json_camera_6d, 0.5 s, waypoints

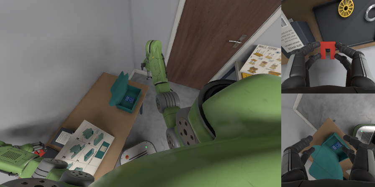R 51 -163 786, -9 35 93, 40 87 -29, 80, tips 19 -48 147, 18 48 146, -18 48 146, -18 -48 146. L -657 385 641, -1 53 85, -60 67 -43, 37, tips 18 25 147, 18 -28 146, -18 -27 146, -18 26 146. Base. Camera 867, 0 -53 -85
{"right": {"position": [0.051, -0.163, 0.786], "rotation": [0.913, -0.347, 0.216, 0.400, 0.869, -0.292], "gripper": 0.080, "thumb": [0.019, -0.048, 0.147], "index": [0.018, 0.048, 0.146], "middle": [-0.018, 0.048, 0.146], "ring": [-0.018, -0.048, 0.146]}, "left": {"position": [-0.657, 0.385, 0.641], "rotation": [0.798, 0.516, -0.310, -0.602, 0.675, -0.427], "gripper": 0.037, "thumb": [0.018, 0.025, 0.147], "index": [0.018, -0.028, 0.146], "middle": [-0.018, -0.027, 0.146], "ring": [-0.018, 0.026, 0.146]}, "base": [0.000, 0.000, 0.000]}

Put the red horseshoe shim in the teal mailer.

{"right": {"position": [0.051, -0.163, 0.785], "rotation": [0.913, -0.347, 0.216, 0.400, 0.869, -0.291], "gripper": 0.080, "thumb": [0.019, -0.047, 0.147], "index": [0.018, 0.048, 0.146], "middle": [-0.018, 0.048, 0.146], "ring": [-0.018, -0.048, 0.146]}, "left": {"position": [-0.524, 0.237, 0.669], "rotation": [0.562, 0.705, -0.432, -0.827, 0.477, -0.298], "gripper": 0.022, "thumb": [0.018, 0.012, 0.143], "index": [0.018, -0.011, 0.142], "middle": [-0.018, -0.010, 0.142], "ring": [-0.018, 0.011, 0.142]}, "base": [0.000, 0.000, 0.000]}
